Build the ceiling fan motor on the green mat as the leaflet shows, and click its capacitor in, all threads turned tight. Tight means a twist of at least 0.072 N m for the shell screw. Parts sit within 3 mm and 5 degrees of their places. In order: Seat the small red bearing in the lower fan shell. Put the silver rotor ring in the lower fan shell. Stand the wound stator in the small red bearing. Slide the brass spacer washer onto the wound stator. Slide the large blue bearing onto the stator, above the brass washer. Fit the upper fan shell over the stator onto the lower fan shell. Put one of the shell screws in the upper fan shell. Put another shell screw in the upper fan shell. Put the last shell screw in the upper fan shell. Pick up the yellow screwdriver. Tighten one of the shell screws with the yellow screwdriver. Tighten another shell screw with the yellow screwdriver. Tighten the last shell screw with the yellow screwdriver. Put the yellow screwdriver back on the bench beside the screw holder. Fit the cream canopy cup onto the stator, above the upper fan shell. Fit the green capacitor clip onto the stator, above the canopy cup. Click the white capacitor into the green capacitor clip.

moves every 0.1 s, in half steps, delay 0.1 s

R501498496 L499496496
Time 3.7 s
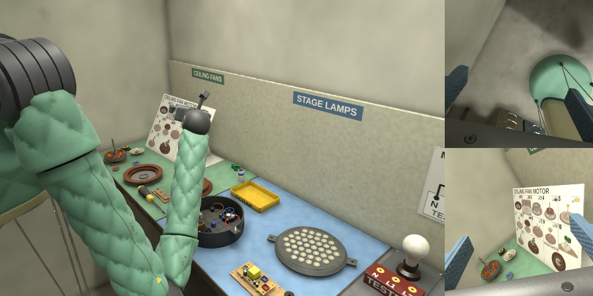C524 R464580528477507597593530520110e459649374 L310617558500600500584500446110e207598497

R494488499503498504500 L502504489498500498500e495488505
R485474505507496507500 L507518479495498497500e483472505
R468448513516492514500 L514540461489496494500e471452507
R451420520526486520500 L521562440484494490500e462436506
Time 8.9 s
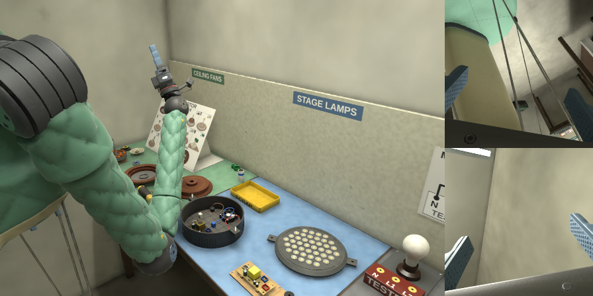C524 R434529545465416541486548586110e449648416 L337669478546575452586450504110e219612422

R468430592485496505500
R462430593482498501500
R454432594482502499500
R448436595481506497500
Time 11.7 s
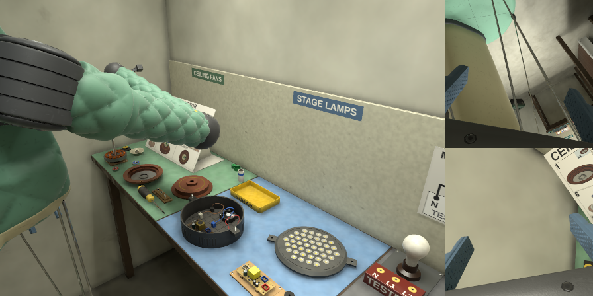C524 R391577613501542591568567469110e480583479 L338669477546574451586450506110e220612419

R463572443471464472500
R463570443471462472500
R460570442471462472500
R458568442472462474500
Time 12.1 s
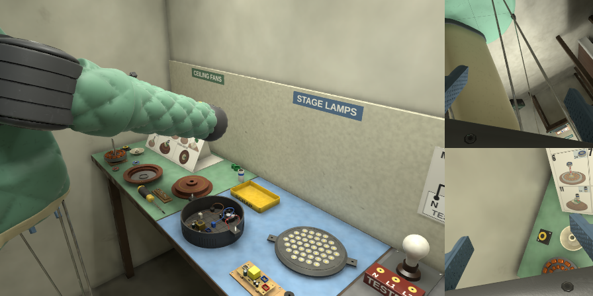C524 R383593601490560579587544477110e486576479 L338669477546574451586450506110e220612419

R460570440472462474500
R462568439474464474500
R464568439473464472500e481478521
R464568439471462472500e474478525
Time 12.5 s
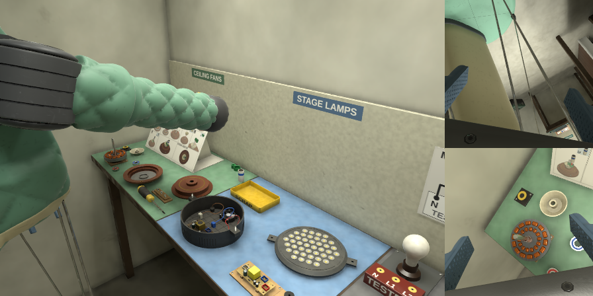C524 R375609589485577562597523496110e487570481 L338670477546574451586450506110e220612419

R464568439471462472500e468482525
R469560444474466476500
R474552452478472479500
R482536464483480484500
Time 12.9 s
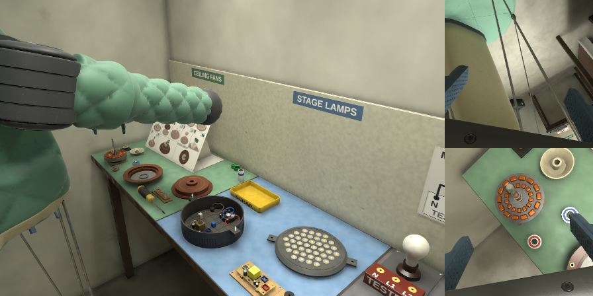C524 R368623578487590543598505519110e482566486 L338670477546574451586450506110e220612419

R488522476490486489500
R494508487
R501500494498498498500
hold
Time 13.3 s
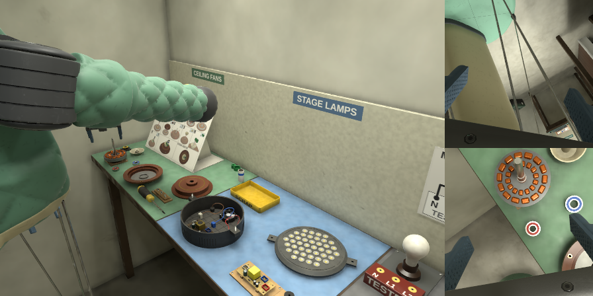C524 R366628574490593536596500527110e479564488 L338670477546574451586450506110e220612419

hold
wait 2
R499496496
R501494494 L501496494
R501494494
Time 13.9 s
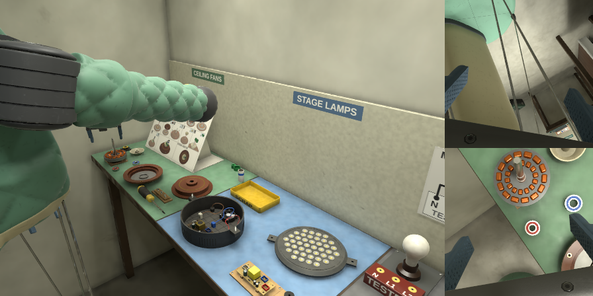C524 R366627574490593535596500527110e478564488 L338669477546574451586450506110e220612419

hold
hold
R503512495500500500460
R505532495500502500460
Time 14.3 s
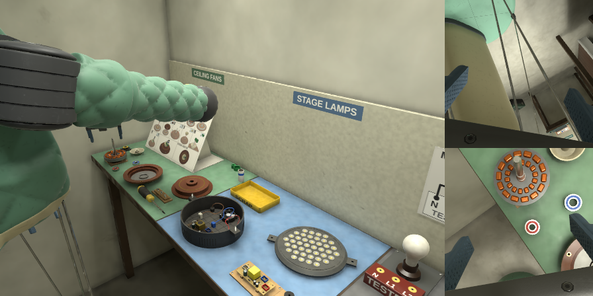C524 R366627573490593536596500527110e479564488 L338669477546574451586450506110e220612419

R511562492500502500460
R515584492500502500465
R517600489
R515594490500502500500
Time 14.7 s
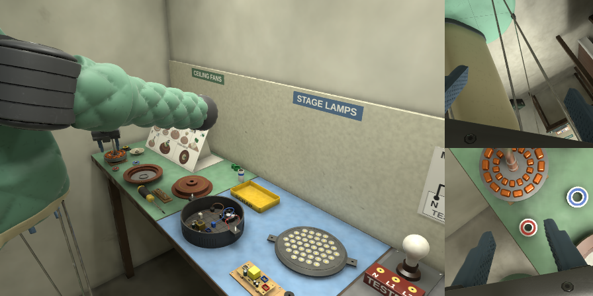C524 R368643572491593535597500526056e479570485 L338669477546574451586450506110e220612419

R511570492
R507546493
R503520495
hold
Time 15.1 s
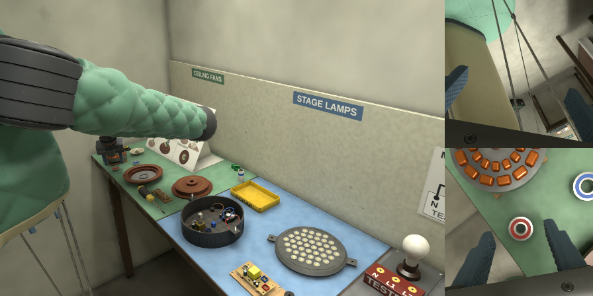C524 R370657571491593535597500525056e478578482 L338669477546574451586450506110e220612419

hold
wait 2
R500498498
R500502500
R500510500
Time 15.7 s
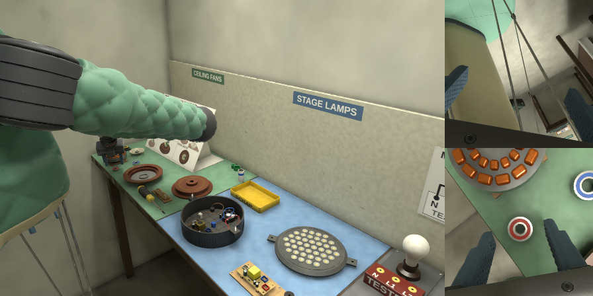C524 R370657571491593535597500525056e477579482 L338669477546574451586450506110e220612419

R500514502
R498518502
R499518504
R500516502
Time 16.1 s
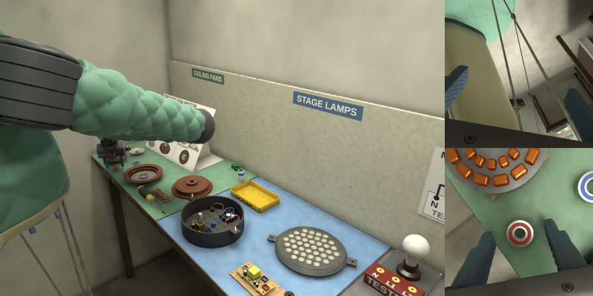C524 R370661572491593535597500525056e476580482 L338669477546574451586450506110e220612419

R502510500
hold
hold
R500496498500500500460
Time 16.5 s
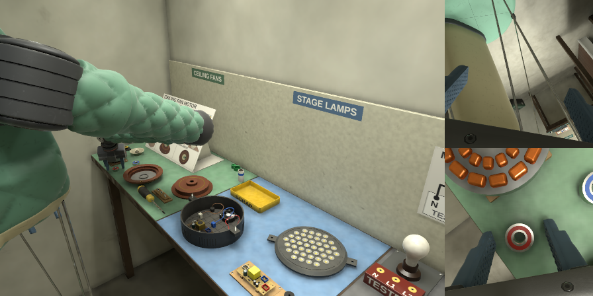C524 R370663573491593535597500525056e475582482 L338669477546574451586450506110e220612419

R500496498500500500460
R500496498500500500460
R501498496500500500460
R501498496500500500469
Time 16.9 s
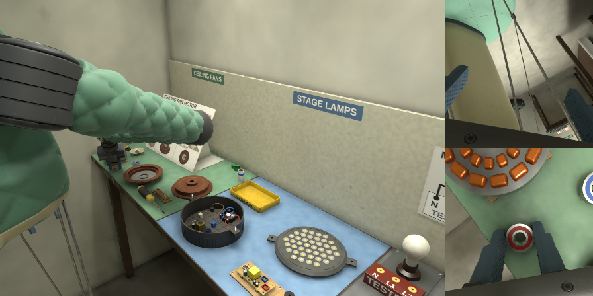C524 R370663573491593535597500525031e475582482 L338669477546574451586450506110e220612419

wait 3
R500488498
R501474496
R511456490500502500500
R525446478500504500500
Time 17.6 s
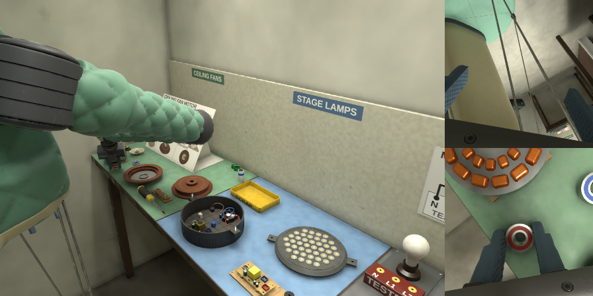C524 R370661573491593535597500525031e475581482 L338669477546574451586450506110e220612419

R546444458500506500500
R567448441500510500500
R578454431498512500500
R581456426498512500500
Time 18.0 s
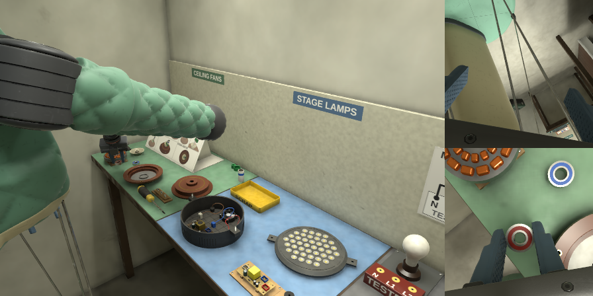C524 R379651565493593535598500520031e487576478 L338669477546574451586450506110e220612419

R581458426498512500500
R580460428498512500500
R581460426498514498500
R579462426498512498500
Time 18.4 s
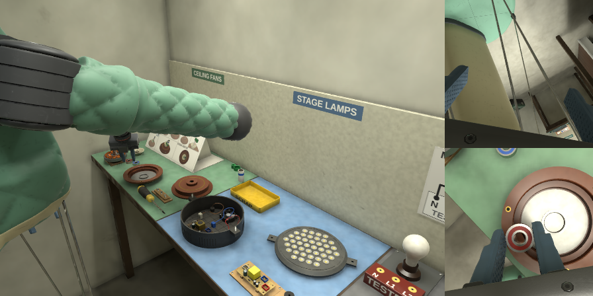C524 R397642551496593535599500511031e506572467 L338669477546574451586450506110e220612419

R583460426498512500500
R581462426498512500500
R583462426498514500500
R583460426498514500500
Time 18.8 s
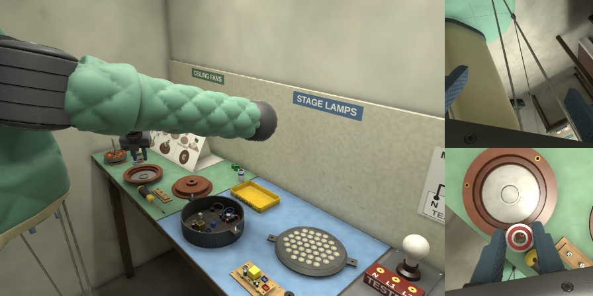C524 R413634536499594535600500502031e522567453 L338669477546574451586450506110e220612419

R578462429498512500500
R572464434498510498500
R555472451498508498500
R535480468498506500500
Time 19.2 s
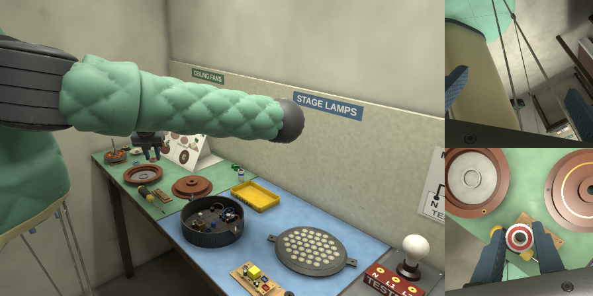C524 R430627521502594534600500493031e535561437 L338669477546574451586450506110e220612419

R516490483
hold
hold
hold
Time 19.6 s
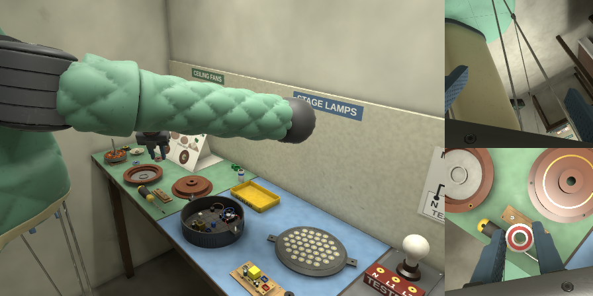C524 R435624517503594533600500491031e538559432 L338669477546574451586450506110e220612419

hold
B501503501
B506511502
B512523505
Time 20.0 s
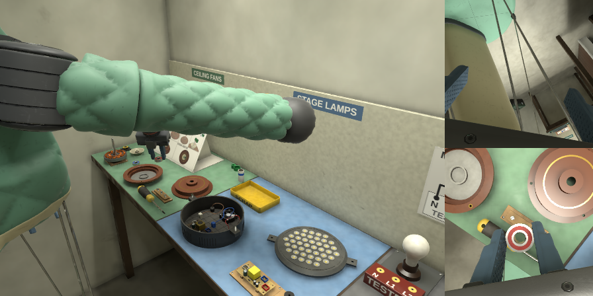C524 R435624518503594533600500491031e538559432 L338669477546574451586450506110e219612419

L497500505 B518534507
B523543509
B525547509
B525548510
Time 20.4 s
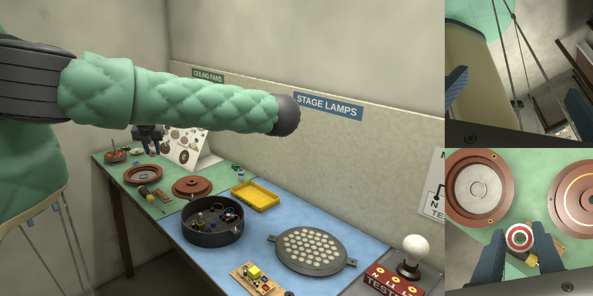C524 R425625532502594533600501493031e530560449 L329669489547574452586450507110e212612430

B523544509
B519537508
B513527506
B507515503
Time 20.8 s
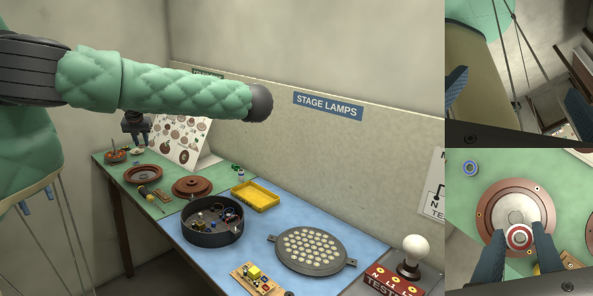C524 R410625552502595532600500495031e518559470 L315670507549574453586450510110e200612443

hold
hold
hold
hold
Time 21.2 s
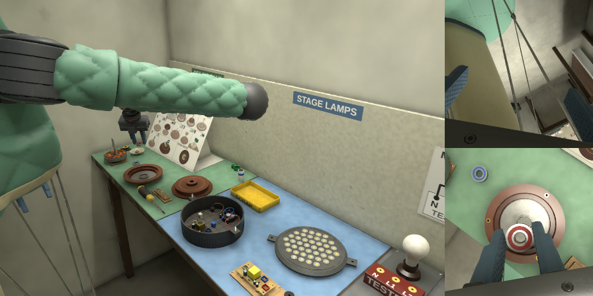C524 R408624554501594533600500496031e516559474 L313669509549574454586450510110e198612446

hold
hold
hold
hold
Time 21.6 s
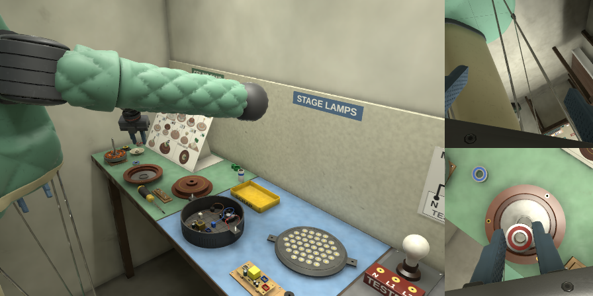C524 R408625555501595533600500496031e515559475 L313669510549574454586450510110e198612446

hold
hold
R500510498
R500526498
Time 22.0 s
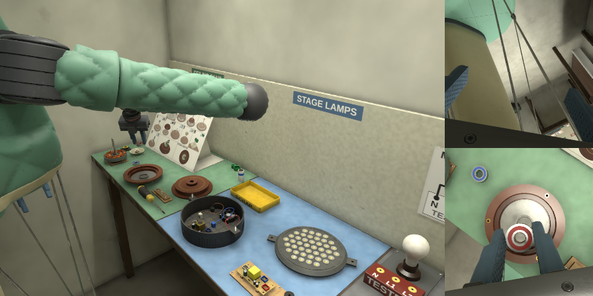C524 R408624555501594533600500496031e516559474 L313669509549574454586450510110e198612446

R499552496502500500500
R501572494504500499500
R501588492504498499500
R501592492504498499500
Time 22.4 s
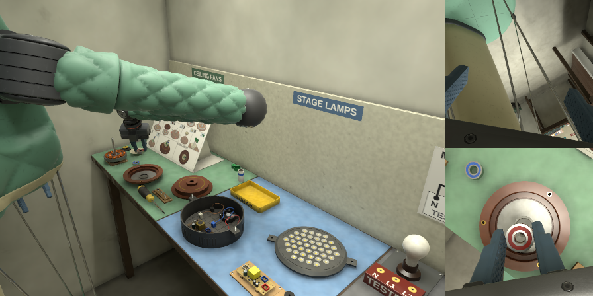C524 R408635555501594534600500496031e514565473 L313669510549574454586450510110e198612446

R501582492
R501568496
R499544496502500500500
R499522496
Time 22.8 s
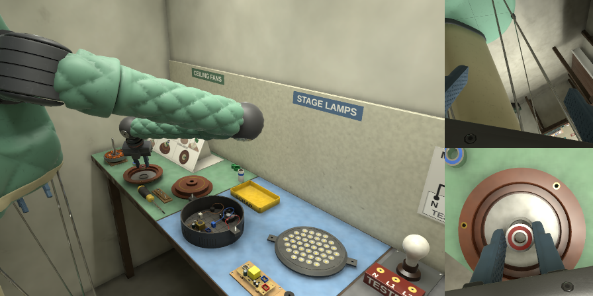C524 R408653554501594535600500497031e512574471 L313669509549574454586450510110e198612446

R501504496
hold
hold
hold
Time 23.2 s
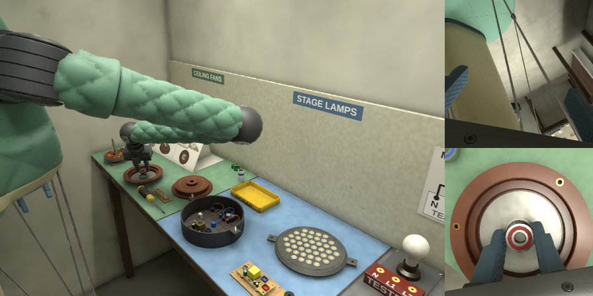C524 R408656554502593536600500497031e511576470 L313669509549574454586450510110e198612446

hold
R500498498
R498498500
hold
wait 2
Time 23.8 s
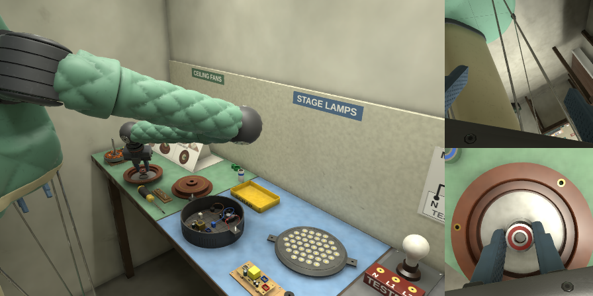C524 R408656554501593536600500497031e511576470 L313669510549574454586450510110e198612446

hold
R502500498
R500502498
R500506498
R500510498
R500514498
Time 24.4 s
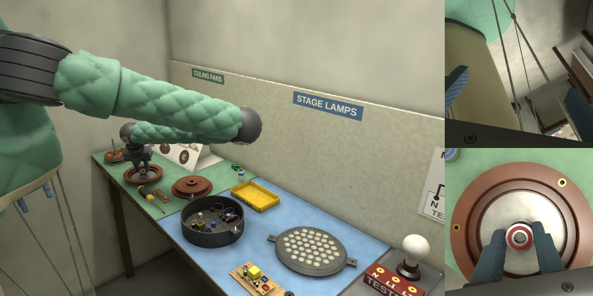C524 R407657554501593536600500497031e511577470 L313669509549574454586450510110e198612446

R500516498
R502514498
R502510498
R499506496
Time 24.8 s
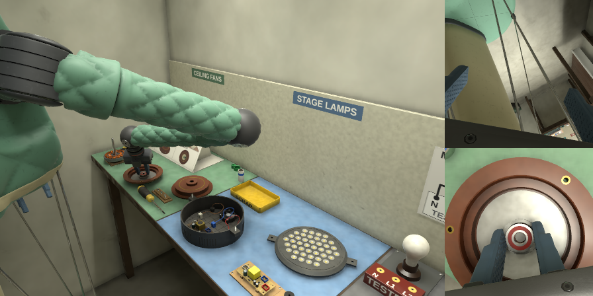C524 R407661554502593536600500497031e510578470 L313669510549574454586450510110e198612446

hold
hold
R501506496498500500510
R501506496498500500508
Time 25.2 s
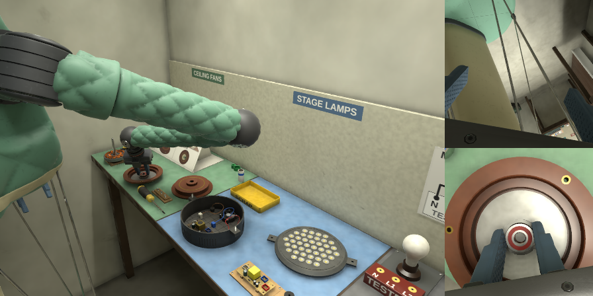C524 R407661554502593536600499497031e510579470 L313669509549574454586450510110e198612446

hold
hold
R500498498
R500494498
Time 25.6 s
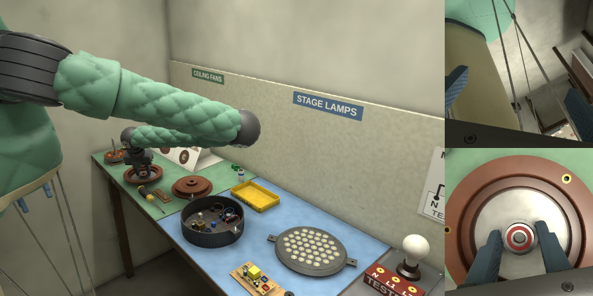C524 R408662554501594535600500497038e510579470 L313669510549574454586450510110e198612446

R500488498498500500500
R501480496492500501500
R501482494480500501500
R501488492460500502500
